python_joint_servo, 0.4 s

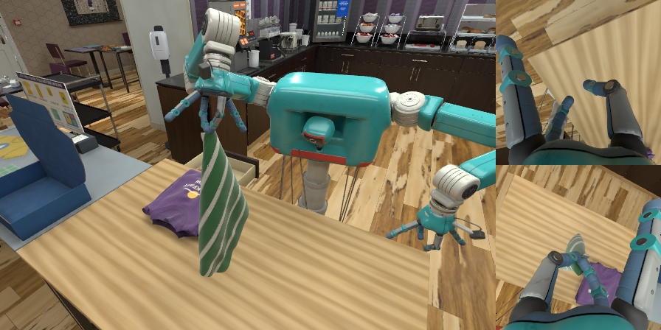R joints 103 47 -52 71 -101 103 -15, 584 -206 1337, 47 2 -88, -45 -85 -26, 0, tips 0 -4 121, 96 0 108, 0 9 122, -95 0 110. L joints 61 77 -65 114 -92 82 63, 406 348 984, -1 0 -100, 97 23 -1, 24, tips 0 19 123, 95 0 110, 0 -19 123, -96 0 108. Torso joints 510. Base. Camera 1050 69 1590, -78 -31 -55, -36 93 -2
right.servo_j([1.799, 0.827, -0.908, 1.232, -1.756, 1.793, -0.263])
right.gripper.move(0.000)
right.move_thumb(0.000, -0.004, 0.121)
right.move_index(0.096, 0.000, 0.108)
right.move_middle(0.000, 0.009, 0.122)
right.move_ring(-0.095, 0.000, 0.110)
left.servo_j([1.065, 1.349, -1.126, 1.993, -1.605, 1.432, 1.104])
left.gripper.move(0.024)
left.move_thumb(0.000, 0.019, 0.123)
left.move_index(0.095, 0.000, 0.110)
left.move_middle(0.000, -0.019, 0.123)
left.move_ring(-0.096, 0.000, 0.108)
torso.move(0.510)
base.move(0.000, 0.000, 0.000)

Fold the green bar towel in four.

right.servo_j([1.866, 0.700, -0.922, 1.185, -1.745, 1.788, -0.277])
right.move_thumb(0.000, 0.001, 0.119)
right.move_index(0.096, 0.000, 0.109)
right.move_middle(0.000, -0.001, 0.117)
right.move_ring(-0.097, 0.000, 0.109)
left.gripper.move(0.025)
left.move_index(0.097, 0.000, 0.108)
